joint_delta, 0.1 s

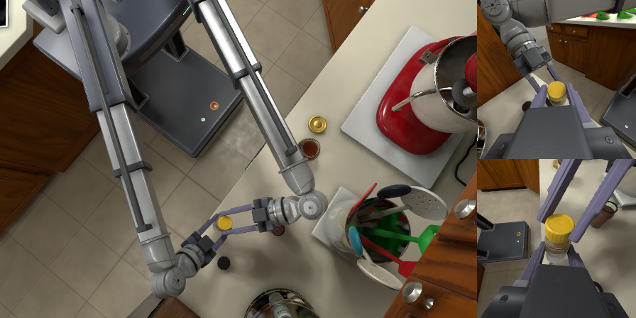R joints 33 141 140 39 -108 -105, 637 -381 984, 6 68 -73, 98 -17 -7, 42. L joints -27 198 222 62 -102 -100, 644 -366 1052, -58 -68 -45, -74 67 -6, 38. Torso joints 671. Camera 650 -319 1887, -10 13 -99, 80 60 0

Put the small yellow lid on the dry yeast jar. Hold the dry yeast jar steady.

R497506506496468476490 L497506506495474469511
